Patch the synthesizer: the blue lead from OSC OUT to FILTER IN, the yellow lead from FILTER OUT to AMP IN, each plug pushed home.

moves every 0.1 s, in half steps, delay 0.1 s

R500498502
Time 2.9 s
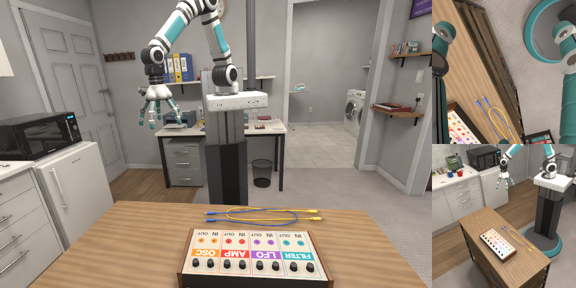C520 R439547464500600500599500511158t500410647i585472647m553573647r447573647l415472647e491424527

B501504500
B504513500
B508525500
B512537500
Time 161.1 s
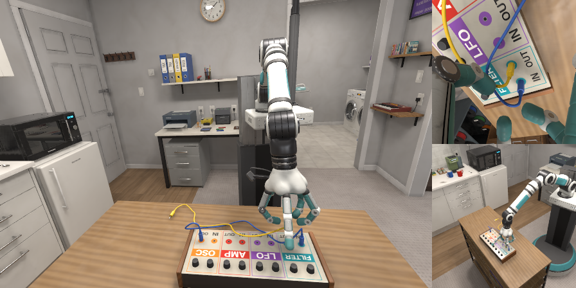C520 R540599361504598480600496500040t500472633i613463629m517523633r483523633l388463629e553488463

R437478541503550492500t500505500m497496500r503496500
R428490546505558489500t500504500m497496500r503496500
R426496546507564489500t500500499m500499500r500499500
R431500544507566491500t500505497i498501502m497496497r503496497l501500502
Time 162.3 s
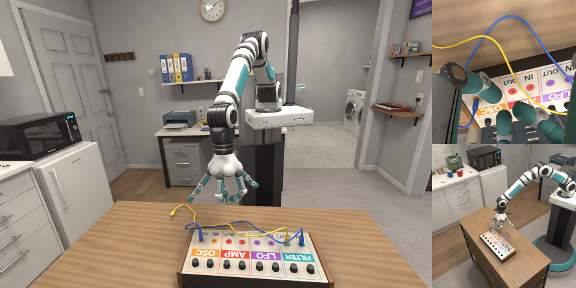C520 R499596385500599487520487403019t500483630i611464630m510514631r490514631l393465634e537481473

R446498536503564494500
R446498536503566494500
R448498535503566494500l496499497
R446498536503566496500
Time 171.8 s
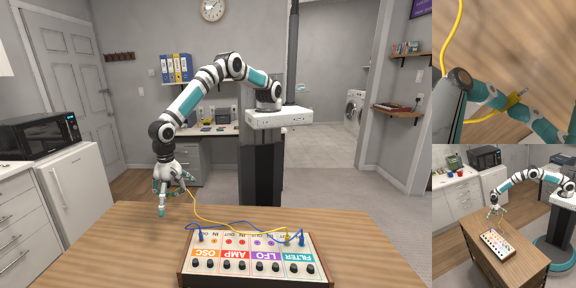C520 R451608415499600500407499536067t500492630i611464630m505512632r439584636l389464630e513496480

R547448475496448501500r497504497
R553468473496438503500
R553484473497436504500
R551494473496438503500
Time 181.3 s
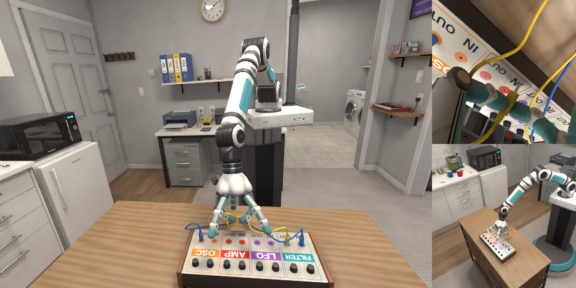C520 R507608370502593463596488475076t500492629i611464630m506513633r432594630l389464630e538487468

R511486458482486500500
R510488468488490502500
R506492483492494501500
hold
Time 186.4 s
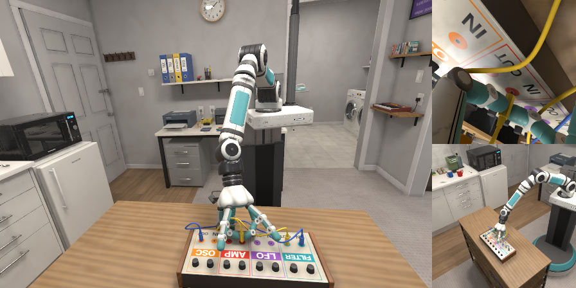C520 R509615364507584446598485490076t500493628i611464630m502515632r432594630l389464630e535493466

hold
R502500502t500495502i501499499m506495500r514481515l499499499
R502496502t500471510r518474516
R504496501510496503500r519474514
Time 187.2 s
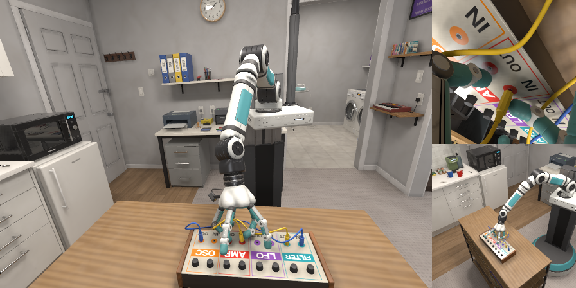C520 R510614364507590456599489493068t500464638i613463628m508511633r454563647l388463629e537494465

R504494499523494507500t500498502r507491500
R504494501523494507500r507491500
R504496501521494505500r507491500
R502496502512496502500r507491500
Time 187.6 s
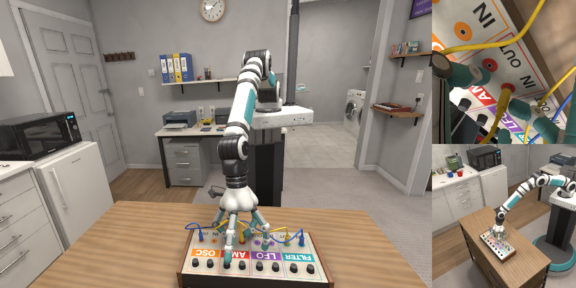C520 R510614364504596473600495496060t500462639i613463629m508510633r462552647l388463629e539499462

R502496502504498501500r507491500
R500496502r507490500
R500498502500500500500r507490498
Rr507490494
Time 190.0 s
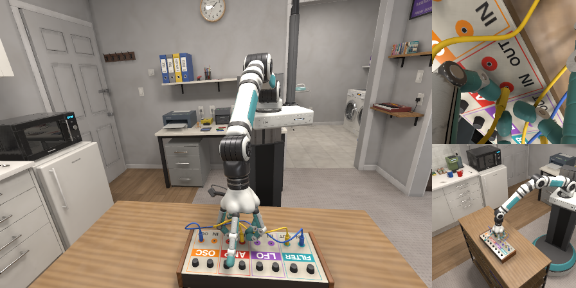C520 R510614364503598479600496497023t500480632i609465632m511515632r489516632l388464630e539502460

Rr500500501
Ri504499496
Rl498499498
hold
Ri502499498
Rt500502500i503499497m499499500r501498500
Rt500505500m497496500r503496500
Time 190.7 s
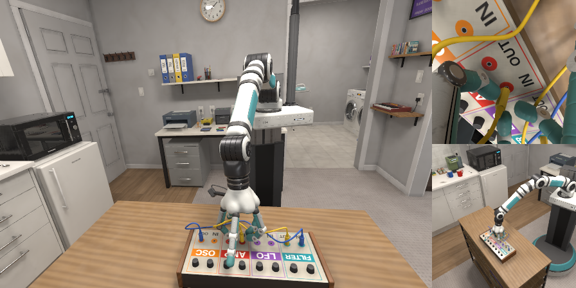C520 R510614364503598479600496497024t500480633i609465633m512516633r488517633l387463629e539502460

R498498502r503495500
Rt500505500m497496500r503495500
Rt500505500m497496500r503495500
Rt500505500m497496500r503495500
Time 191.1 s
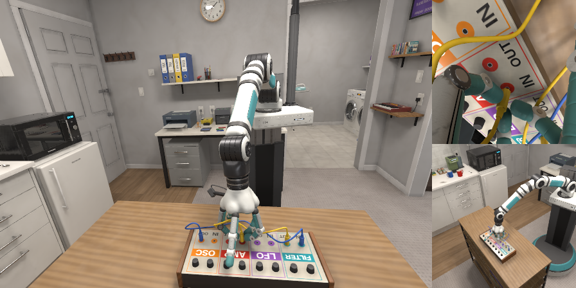C520 R510614364503598479600496497011t500486633i609465632m508511633r492511633l387463629e539502460

Rt500501500m497496500r504495500
Rr501500499
R500498502t500509493i502499498m495493493r506492492l502501502
Rt500518486i499500500m491488487r510487486l504501504
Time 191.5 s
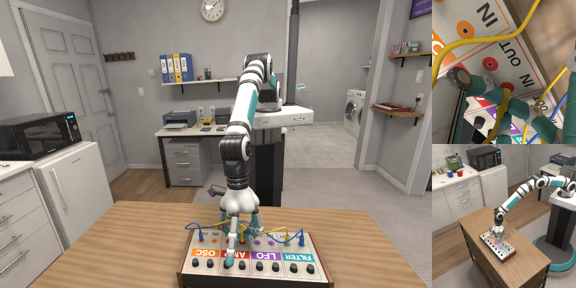C520 R510614364503598479600496497008t500486634i609465633m507509634r493509634l387463629e539502460

Rt500520483i496501503m489486484r512484484l507502506
Rt500516486i494502505m491488487r510487487l507502506
Ri496501503l508503506
Ri498501502l505502504
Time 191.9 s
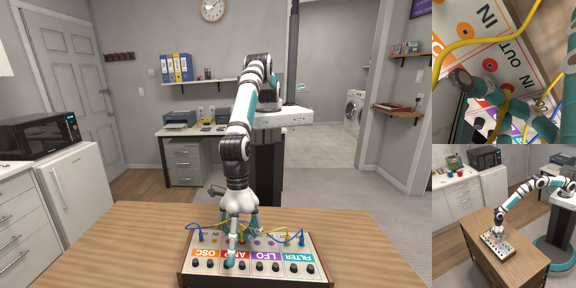C520 R510614364503598479600496497006t500488633i602467638m507509633r494509633l397466638e539502460

Ri498501501
hold
hold
R500502502
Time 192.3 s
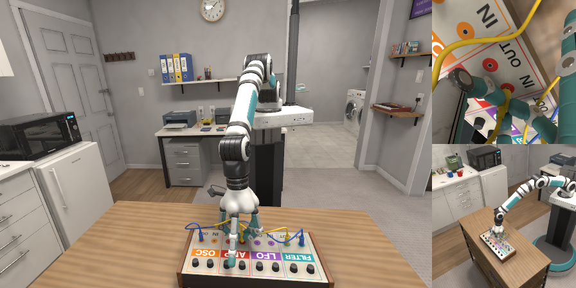C520 R510614364503598479600496497006t500488633i597469642m507509633r494509633l400468640e539502460

R500506502
R502510502t500517485m490487487r510486486l501500500
R502514502t500519483m489485485r511485484
R500518502t500520481m488484483r512483482
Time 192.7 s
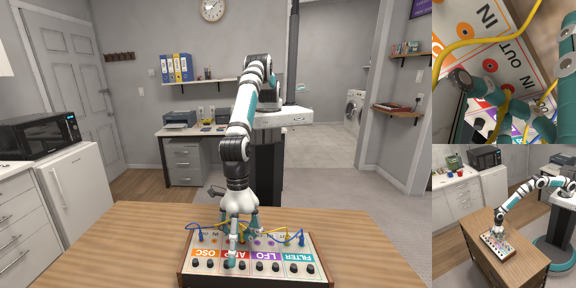C520 R510614364503598479600497497006t500489632i595469643m507509633r494509633l401468640e539502460

R500520502t500521480m487483482l504501502
R502522502r512483482l506502503
R502520502l506502503
Rl505502503
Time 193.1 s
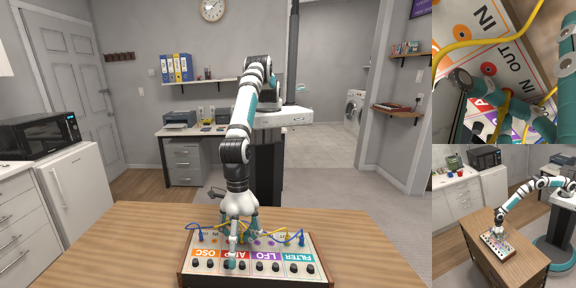C520 R510616364503598479600497497006t500489632i595469643m507509632r494509632l406469643e539503460

Rl505502502
hold
hold
R502512500
R502506500
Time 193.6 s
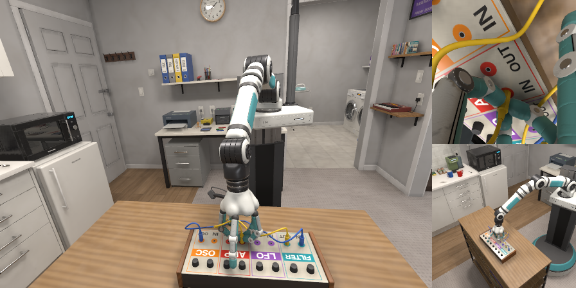C520 R510616364503598479600497497006t500489632i595469643m507509632r494509632l411471645e539503460

R502498500
R502494500
R500492500
hold
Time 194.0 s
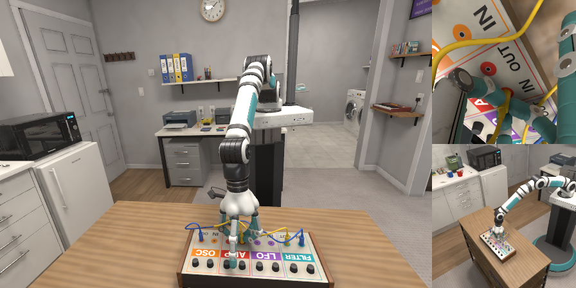C520 R510616364503598480600497497006t500489633i595469643m507509632r494509633l411471645e539503460

hold
Rt500518483i502499498m489486485r510486485l497499499
Rt500503493i511496492m498498494r501498494l490497495
Rt500486500i517494487m508512500r490512500l483494490
Rt500481501i515495488m510515501r487517501l484495489
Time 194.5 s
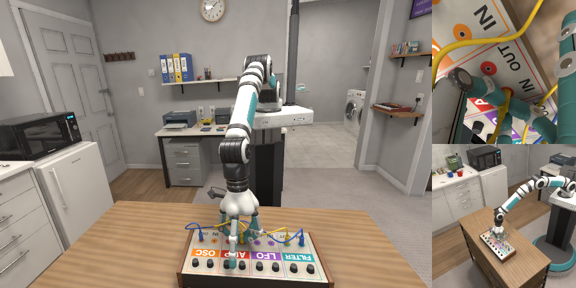C520 R510615364503598480600496497008t500488631i598468641m507509631r494510632l405469642e539503460

Rt500479503i508498493m513518503r487518502l488496491
Rt500489501i504499497m507510501r493510501l491497493
Rt500496500m503505500
Rm501501500l497499497
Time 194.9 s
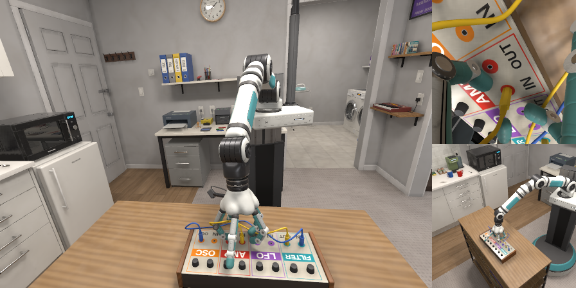C520 R510615364503598479600496497049t500467633i607465634m519526633r481527633l389464631e539502460

R503488504i504499497
R503470504i504499496l499500499
R500450502r500499500l496499496
R501434504l496499496
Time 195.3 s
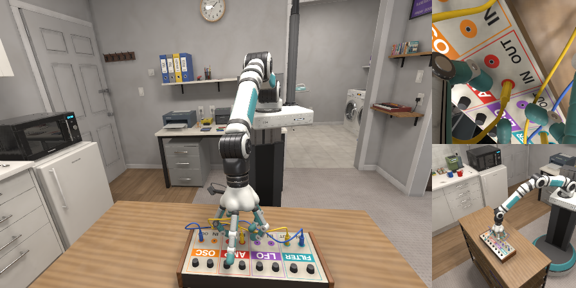C520 R510611364503598479600496497049t500467633i611464631m519526633r481527633l390464632e539500461

R503422510
R507416521l497499497
R511422537l498499498
R515434548
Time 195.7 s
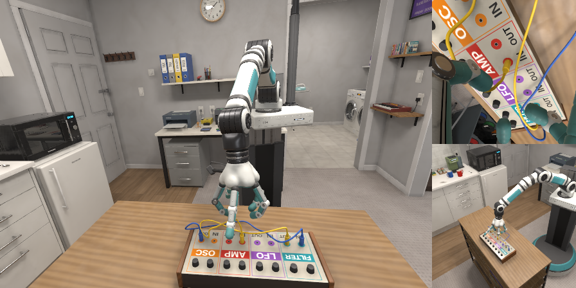C520 R511592368503598479600497497049t500467633i612464629m519526633r481526633l389464631e542486468

R517446552l497499497
R515456548
R511472535
R504488516
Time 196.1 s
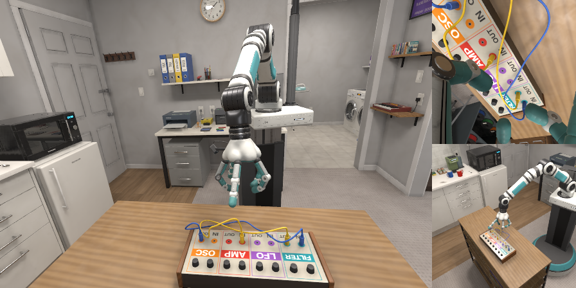C520 R514583378503598479600497497049t500467633i612464629m519526633r481526633l388464630e544475475

hold
R500500502
hold
hold
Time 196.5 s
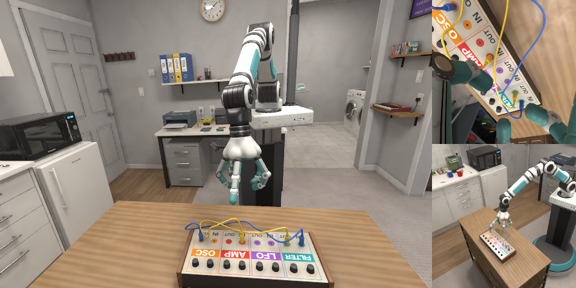C520 R514583379503598479600496497049t500467633i612464629m519526633r481526633l388464630e545474476

hold
hold
hold
hold
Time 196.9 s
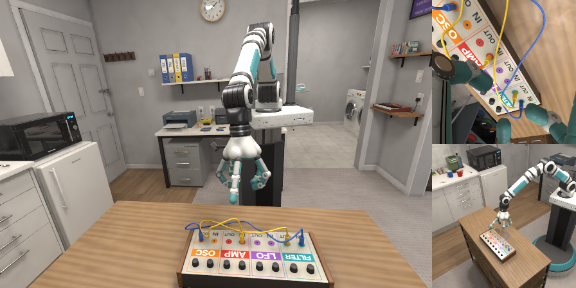C520 R514582379503598479600496497049t500467633i612464629m519526633r481526633l388464630e545474476

hold
hold
hold
hold
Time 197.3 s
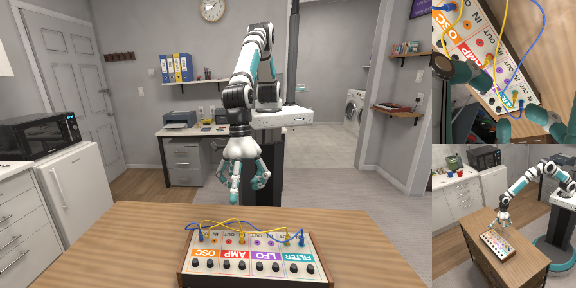C520 R514582379503598479600496497049t500467633i612464629m519526633r481526633l388464630e545474476

done
